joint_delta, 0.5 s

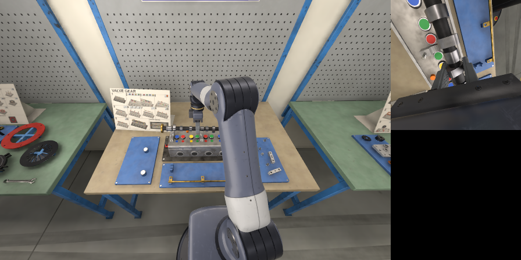R joints -15 47 64 4 83 -77, 537 142 211, -26 -1 -97, -97 -2 26, 30. Torso joints 588. Base. Head 0 48. Camera 22 155 778, 67 0 -74, 0 -100 0

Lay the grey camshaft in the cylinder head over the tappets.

R510564376496558495470 E500500
